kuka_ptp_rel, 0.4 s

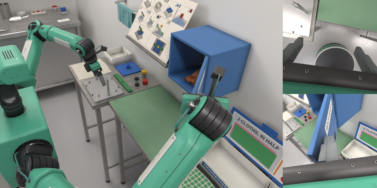R joints 140 71 -95 74 -44 81 -31, 560 -476 1347, 58 70 -41, 77 -64 0, 0. L joints 139 48 -111 121 -68 83 -111, 477 199 1071, 25 0 -97, 1 -100 0, 110. Torso joints 500. Base. Camera 137 -873 1760, 40 71 -58, 87 -49 0

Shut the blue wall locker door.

R: PTP_REL {A1 3.16, A2 3.37, A3 1.06, A4 13.93, A5 -6.62, A6 -5.83, A7 13.83}
L: PTP_REL {A1 -0.08, A2 0.05, A3 -0.05, A4 -0.08, A5 -0.06, A6 -0.03, A7 -0.12}
